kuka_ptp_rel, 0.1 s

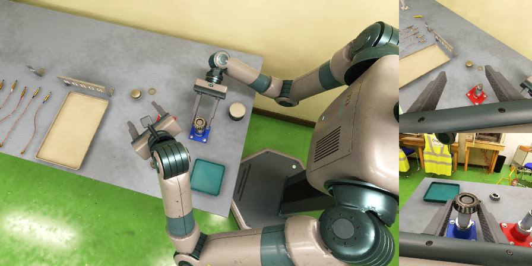R joints 12 9 -4 106 80 -95 118, 497 -29 101, -3 93 -36, 100 2 -2, 55. L joints 41 25 -26 128 -137 90 29, 643 88 305, 64 -50 -58, -51 -85 17, 86. Torso joints 765. Camera 370 320 1000, 12 -32 -94, -94 -34 0

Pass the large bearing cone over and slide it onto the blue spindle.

R: GRIP(44.6)
